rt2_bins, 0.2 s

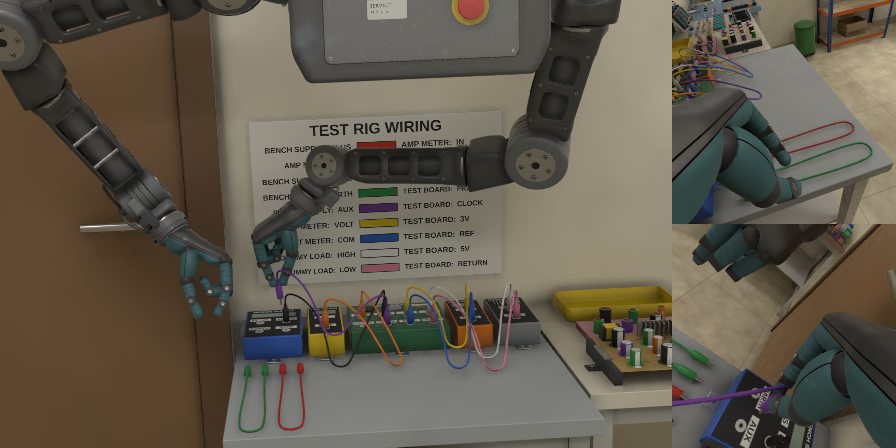R 300 215 140, 6 -1 -100, 0 100 -1, 0, tips 15 37 124, 17 54 126, 7 44 64, -10 42 57. L 149 323 140, -41 0 -91, -1 100 1, 7, tips 15 -31 125, 15 -63 126, 6 -43 74, -10 -40 66. Base. Camera -1296 153 610, 97 -3 -23, -4 -100 -4

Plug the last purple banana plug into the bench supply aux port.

0 131 123 113 128 137 126 255 128 128 128 128 128 128 128 128 128 128 128 128 128 128 128 128 128 128 238 128 128 128 128 128 128 128 128 128 128 128 128 128 128 128
